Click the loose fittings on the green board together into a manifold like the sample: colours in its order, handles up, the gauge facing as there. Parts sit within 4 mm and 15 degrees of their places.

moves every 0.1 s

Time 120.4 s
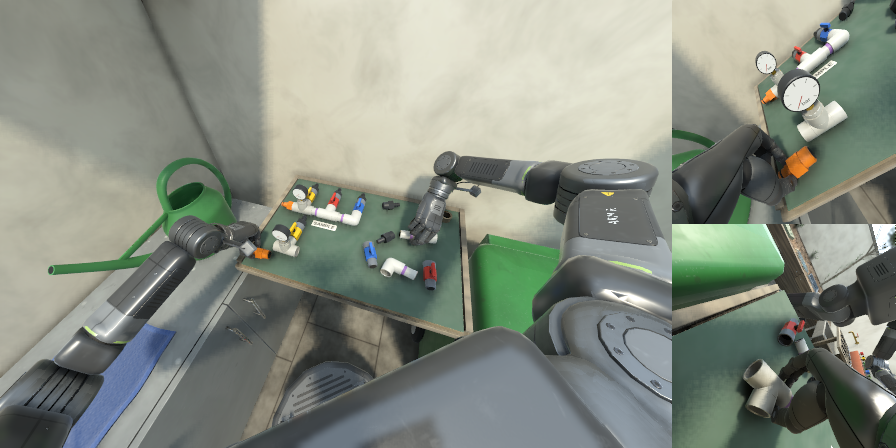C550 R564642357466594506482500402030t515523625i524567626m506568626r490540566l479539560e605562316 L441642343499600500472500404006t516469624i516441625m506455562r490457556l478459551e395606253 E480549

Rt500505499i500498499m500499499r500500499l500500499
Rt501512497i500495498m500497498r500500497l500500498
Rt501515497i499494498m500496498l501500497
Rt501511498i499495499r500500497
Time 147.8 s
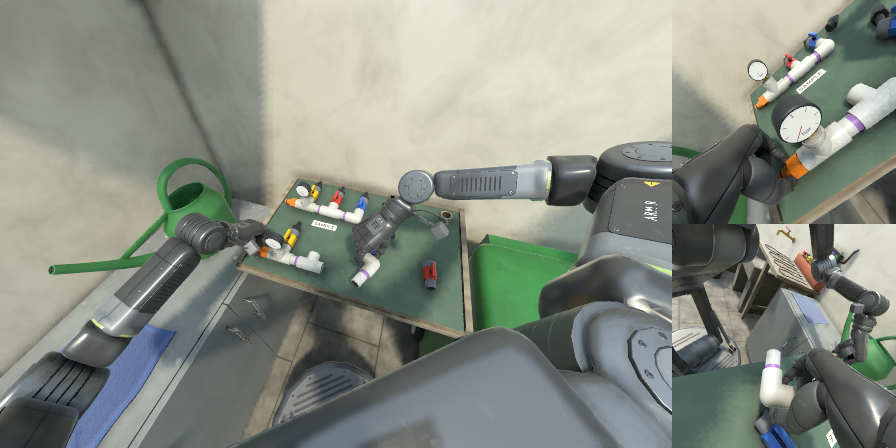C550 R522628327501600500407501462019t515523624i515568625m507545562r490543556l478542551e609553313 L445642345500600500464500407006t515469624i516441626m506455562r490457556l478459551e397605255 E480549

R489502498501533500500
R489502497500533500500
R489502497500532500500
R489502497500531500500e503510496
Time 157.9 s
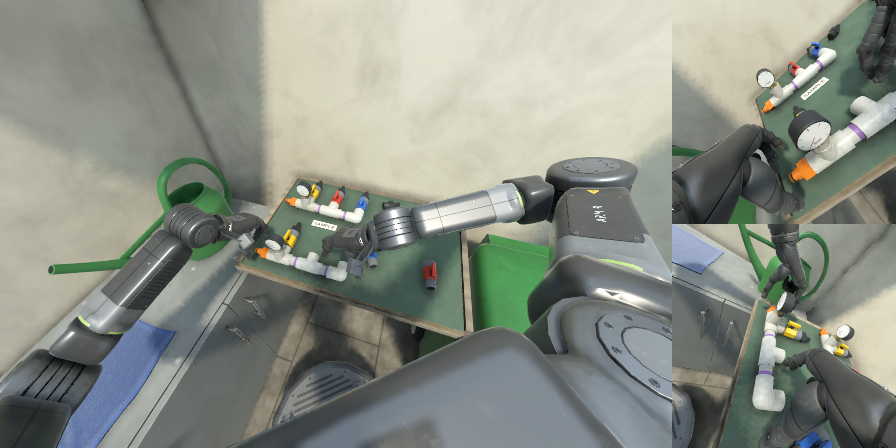C550 R505632327499600495422502563096t515487623i524604625m507606626r490540566l479539559e602563319 L445634344500600500464500407065t515500625i519403626m504437615r490460566l479461560e395603256 E480549

Li505491498m502460510
Lm501478501
hold
hold
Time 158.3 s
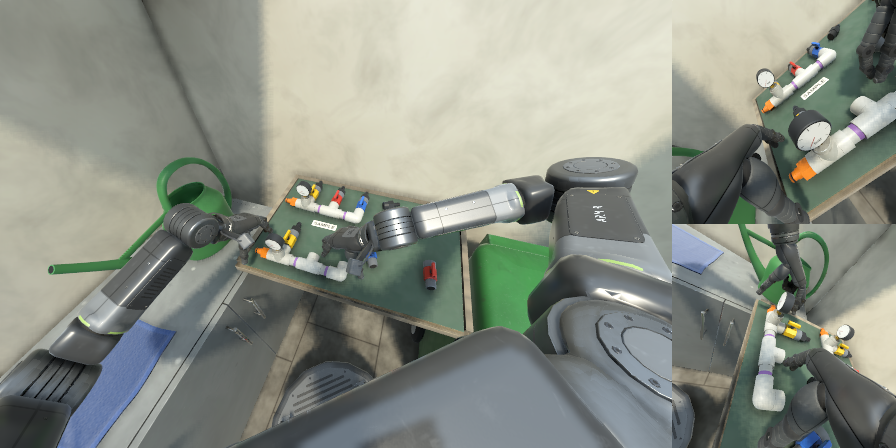C550 R505632327499600495422502563096t515487623i524604625m507606626r490540566l479539559e602563319 L445634344500600500464500407096t515511623i524394624m506395625r490460566l479461560e395603256 E480549

hold
hold
R504496499500499500500t500509502i500496501m500496500
R510493499500498500500t500515502i500490501m500491500
R521491500501495500500t500515501i500490500m500489500
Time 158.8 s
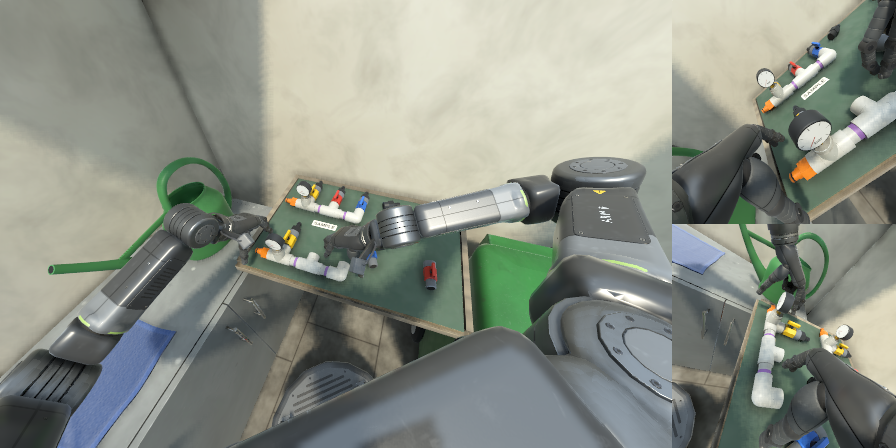C550 R507631327499600495421502562090t515496625i523599627m507602626r490540566l479539559e604562317 L445634344500600500464500407096t515512623i524394624m506394625r490460566l479461560e395603256 E480549

R532490500501493500500t500511500i500493499m500489500
R541490501501491500500t500509500i500492499m500489500
R546490501501490500500t500505500i500489500m500489500
R548492501501489499500t500505500i500490500m500489500
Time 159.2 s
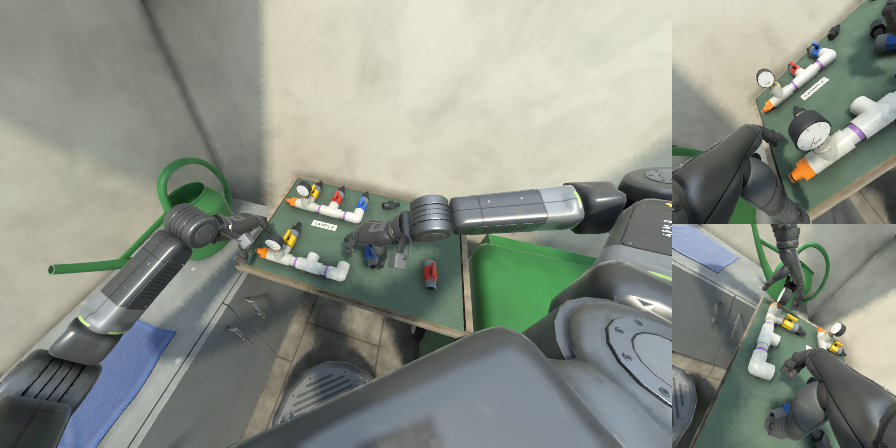C550 R523627328499600496414501552063t515509625i523586626m507587626r490540566l479539559e618557302 L445634344500600500464500407096t515512623i524394624m506394625r490460566l479461560e395603256 E480549

R548494501501489499500i500496500m500495500
R547496501501489500500t500503500i500497500m500496500
R547498502501489500500t500503500
R547499502501488500500i500498500m500497499
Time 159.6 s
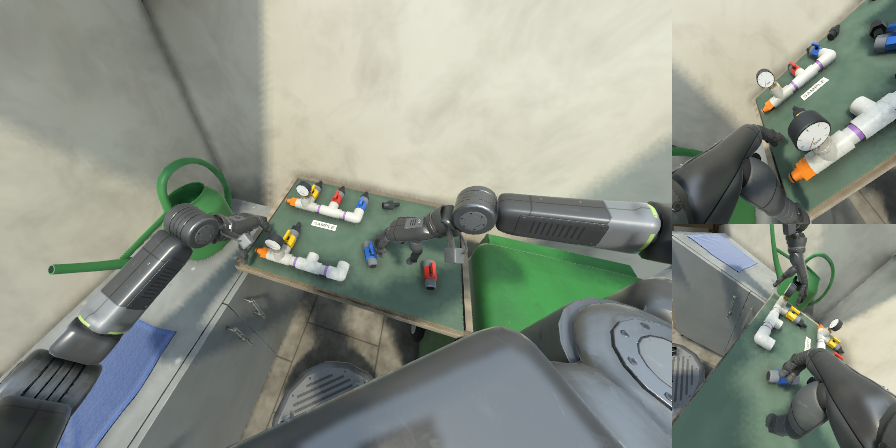C550 R543626329500600498408501539053t515512625i523580626m506580626r490540566l479539559e628555283 L445634344500600500464500407096t515512623i524394624m506394625r490460566l479461560e395603256 E480549

R546499501502488500500t500501500m500500499
R546500501502489500500t500501500e508502468
R542500501501490499500e505504475 Le501502501
R531500501500492499500
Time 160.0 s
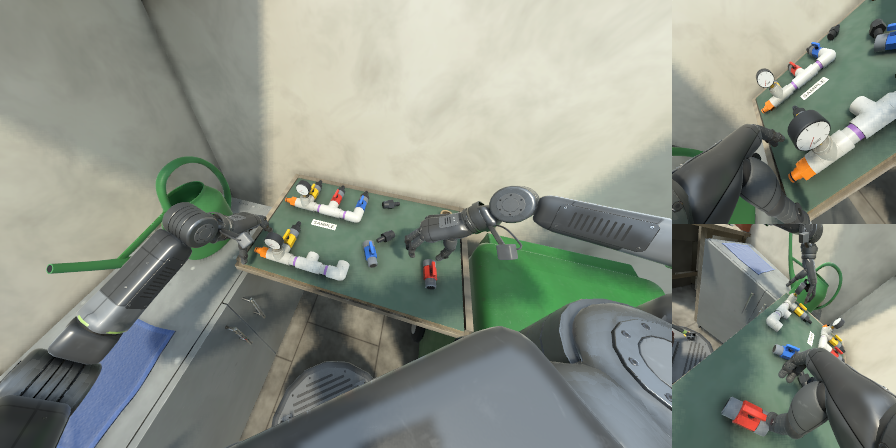C550 R562626329500600500403500524051t515514625i523579626m506580625r490540566l479539559e632555269 L444633343500600500464500407096t515512623i524394624m506394625r490460566l479461560e395603256 E480549

R520499501500494500500
R510501500
hold
hold
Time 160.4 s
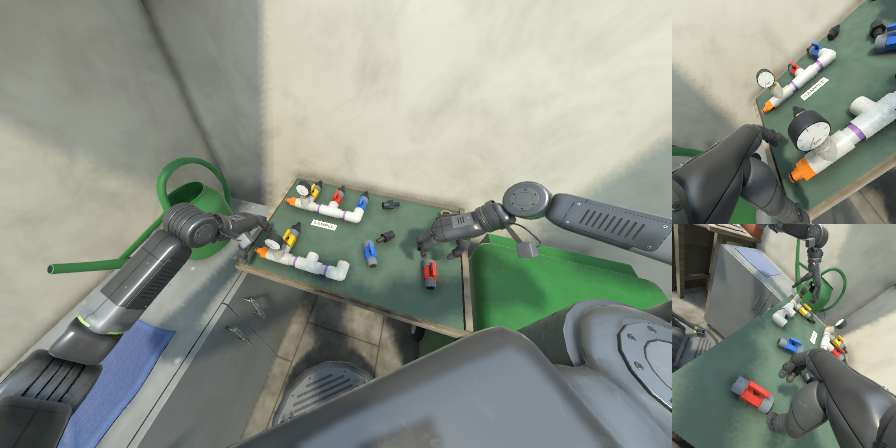C550 R568626330500600500402500519051t515514625i523579626m506580625r490540566l479539559e632555267 L444633344500600500464501407096t515512623i524394624m506394625r490460566l479461560e395603256 E480549

hold
R498502497
R497505494
R497511489501500499500
R496515487501501499500
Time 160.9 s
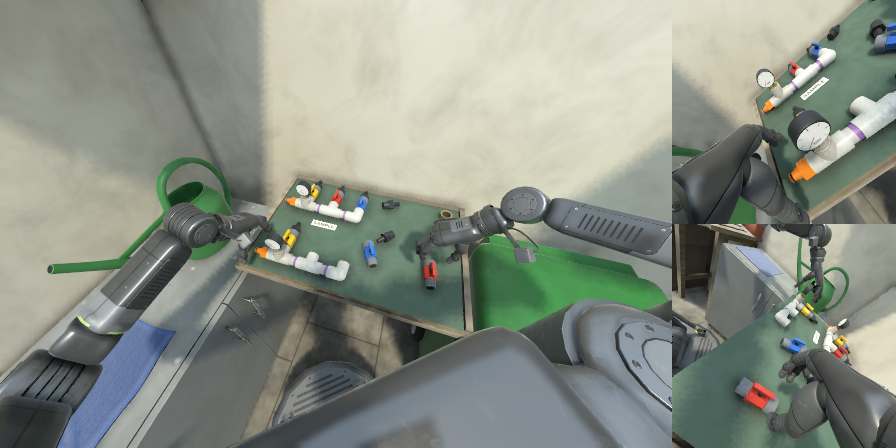C550 R567629328500600500402500519051t515514625i523579626m506580625r490540566l479539559e632555266 L444633344500600500464500407096t515512623i524394624m506394625r490460566l479461560e395603256 E480549

R496519488
R497521491
R498520495
R499518498
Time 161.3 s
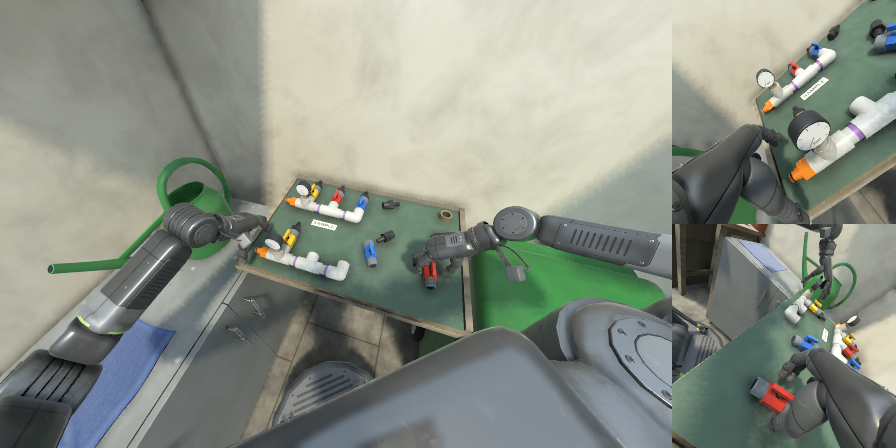C550 R566637324501600500402501520051t515514625i523579626m506580625r490540566l479539559e632554268 L444633344500600500464501407096t515512623i524394624m506394625r490460566l479461560e395603256 E480549

R499512500
R499507500
hold
hold
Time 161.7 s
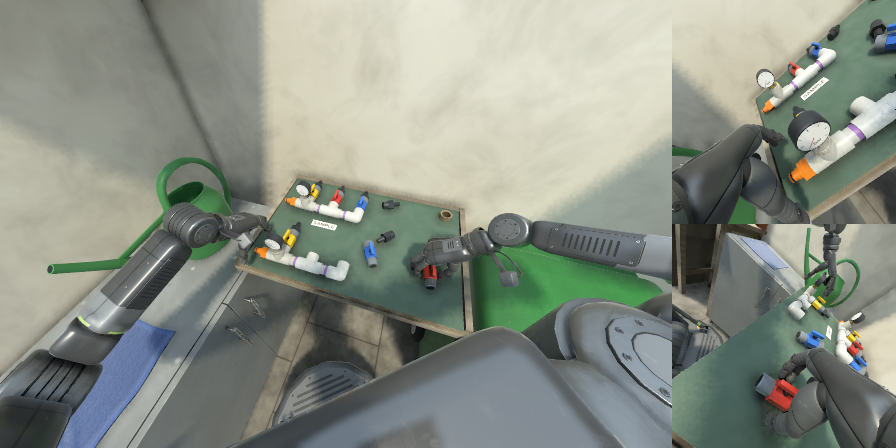C550 R566641324501600500402500520051t515514625i523579626m506580625r490540566l479539559e632554270 L445633344500600500464501407096t515512623i524394624m506394625r490460566l479461560e395603256 E480549

hold
Rt500505500i500495500m500496501
hold
Rt500505500i500495500m500495500
Rt500504500i500494500m500494500
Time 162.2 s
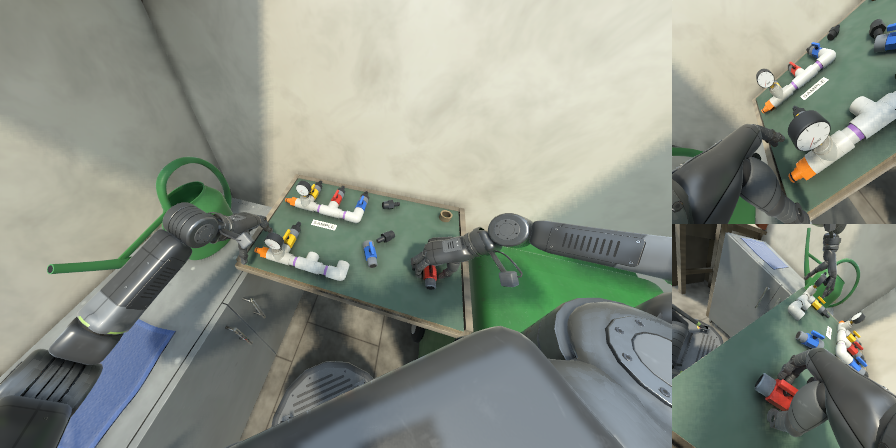C550 R566641324501600500402500520042t515518625i523574626m506576626r490540566l479539559e632554270 L444633344500600500464501407096t515512623i524394624m506394625r490460566l479461560e395603256 E480549

Rt500504500i500494500m500494500
Rt500504500i500494500m500495500
Rt500505500i500494500m500494500
Rt500505500i500494500m500494500
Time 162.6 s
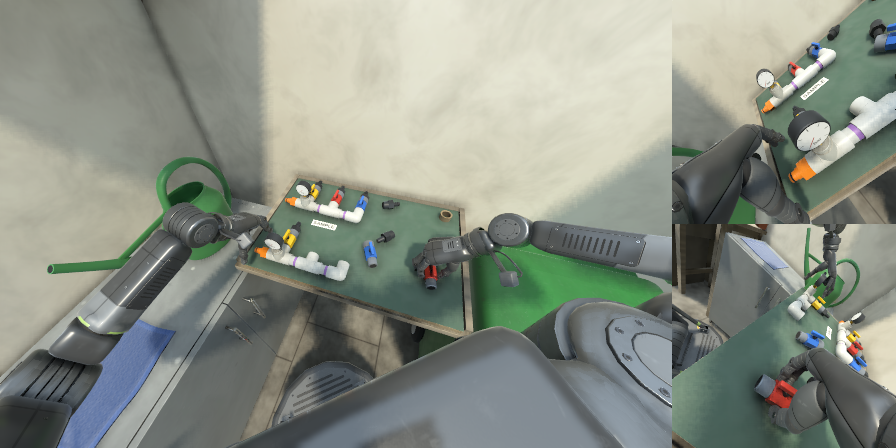C550 R566641324501600500402500520031t515523625i523568626m506569626r490540566l479539559e632554270 L444633344500600500464501407096t515512623i524394624m506394625r490460566l479461560e395603256 E480549

Rt500501500i500499500m500494500
Rt500506499i500497499m500498499
Rt501514497i499493498m500496498r500500498l500500498
Rt501522494i499490497m499493496r500500497l501500497
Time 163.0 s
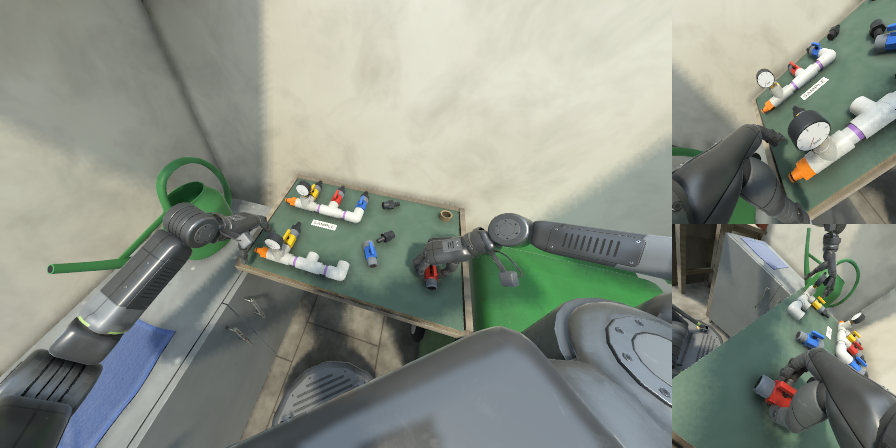C550 R566641324501600500402500520028t515524625i524566626m507567626r490540565l478539558e632554270 L444633344500600500464500407096t515512623i524394624m506394625r490460566l479461560e395603256 E480549

Rt502522493i499489496m499491496r500500497
Rt502522493i499488496m499490496r500500497l501501497
Rt502521494r500500497
Ri498488497r500500497l500500498
